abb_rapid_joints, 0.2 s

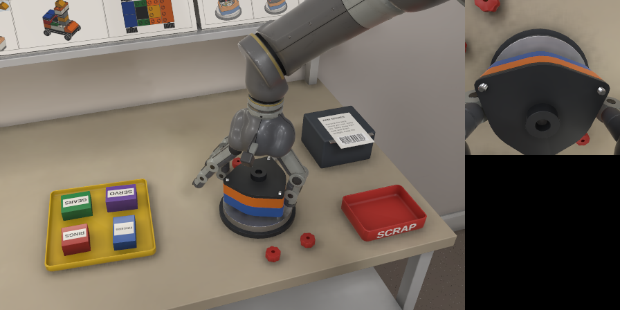R joints -12 33 13 100 -22 54 -44, 586 217 862, 2 3 -100, 53 85 4, 99, tips 0 -65 176, 30 107 170, 0 57 178, -30 108 169. Torso joints 682. Base. Camera -134 397 1514, 78 -14 -61, -18 -98 0
MoveAbsJ [-11.8,33.1,13.0,99.6,-22.4,53.9,-44.3], vmax, fine, tool0;
g_MoveTo 98.9;
Set_thumb [0.0,-64.8,176.0];
Set_index [30.3,106.8,170.4];
Set_middle [0.0,57.4,178.1];
Set_ring [-30.3,108.2,169.4];
Set_torso [681.6];
Set_base [0.0,0.0,0.0];

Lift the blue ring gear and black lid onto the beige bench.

MoveAbsJ [-11.5,31.4,13.3,98.9,-22.7,56.7,-45.5], vmax, fine, tool0;
g_MoveTo 84.4;
Set_thumb [0.0,-51.6,176.1];
Set_index [30.3,99.8,174.4];
Set_middle [0.0,36.4,177.0];
Set_ring [-30.3,100.5,174.3];
Set_base [-0.1,0.0,0.0];
